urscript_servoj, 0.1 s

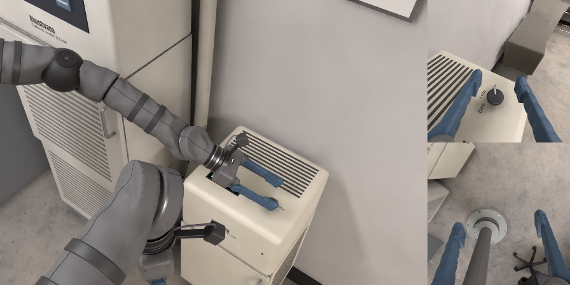R joints 91 33 -82 87 132 -121 87, 582 -168 1020, 0 0 -100, 15 -99 0, 124. L joints 73 16 -108 41 -5 -5 -74, 872 134 843, 84 -32 -44, -36 -93 0, 60. Camera 609 -486 1710, 11 67 -73, 99 -10 6
servoj([1.5827, 0.5800, -1.4396, 1.5224, 2.2988, -2.1137, 1.5165]) # right
rq_move(0) # right
servoj([1.2739, 0.2808, -1.8851, 0.7082, -0.0906, -0.0863, -1.2898]) # left
rq_move(132) # left

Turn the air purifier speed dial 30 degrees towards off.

servoj([1.2021, 0.2583, -1.7771, 0.6342, -0.1759, -0.0471, -1.3312]) # left
rq_move(158) # left
